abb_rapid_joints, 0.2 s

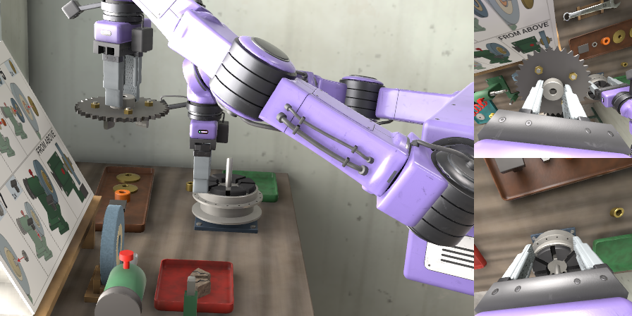R joints 85 13 106 68 -55 -127 -108, 580 -36 82, 0 0 -100, 45 -90 0, 77. L joints 119 19 81 47 -17 -140 -96, 611 189 282, 0 0 -100, 3 -100 0, 38. Torso joints 608. Camera -103 1227 585, 42 -86 -30, -89 -45 6
T_ROB_R: MoveAbsJ [85.4,12.7,105.8,67.5,-54.6,-127.3,-108.0], vmax, fine, tool0;
T_ROB_R: g_MoveTo 76.7;
T_ROB_L: MoveAbsJ [118.6,19.2,80.8,46.7,-16.7,-139.5,-96.2], vmax, fine, tool0;
T_ROB_L: g_MoveTo 38.5;
Set_torso [607.6];

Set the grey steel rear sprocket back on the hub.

T_ROB_R: MoveAbsJ [85.9,12.8,105.7,67.8,-53.9,-127.6,-107.5], vmax, fine, tool0;
T_ROB_L: MoveAbsJ [119.1,19.2,80.7,47.3,-16.3,-139.5,-95.5], vmax, fine, tool0;
T_ROB_L: g_MoveTo 27.9;
